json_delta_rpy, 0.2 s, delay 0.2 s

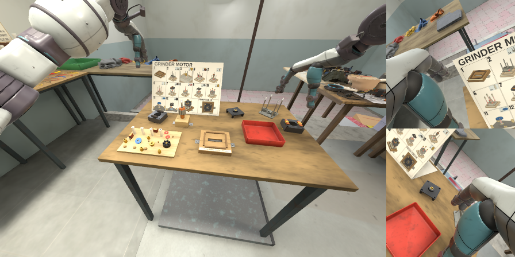R 771 -352 210, -1 0 -100, 94 34 -1, 119, tips 21 -14 152, 30 130 154, 6 130 155. L 984 329 285, 0 0 -100, -99 -15 0, 119, tips 22 14 152, 30 -130 154, 6 -130 154. Base. Head 4 38. Camera 265 6 419, 79 6 -61, 7 -100 0

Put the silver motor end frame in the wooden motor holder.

{"right": {"position": {"x": 40.0, "y": -9.7, "z": -15.3}, "rotation": {"roll": 0.0, "pitch": 0.0, "yaw": 5.0}}}
